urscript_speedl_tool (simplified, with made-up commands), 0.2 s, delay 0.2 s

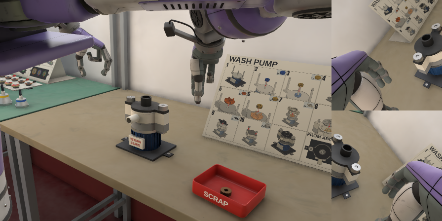R 84 199 687, 0 100 0, 10 0 99, 47, tips 15 16 124, 24 77 125, 7 78 125, -10 40 66. L -223 198 911, 0 100 0, -92 0 -40, 47, tips 15 -16 124, 24 -78 125, 7 -78 125, -10 -40 66. Base. Camera 416, 1 33 94, 100 -3 0

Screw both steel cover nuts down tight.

halt
